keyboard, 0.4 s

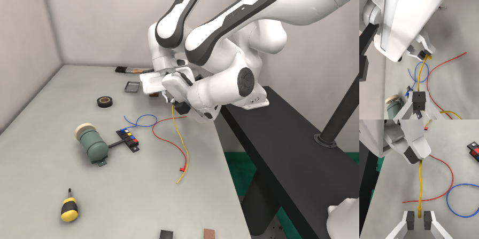R 1 433 711, 26 78 -57, -96 18 -20, 15. L 17 396 627, -59 60 54, 70 72 -5, 0. Camera 514, 5 60 80, 100 -8 0

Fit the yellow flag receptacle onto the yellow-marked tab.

R> x15
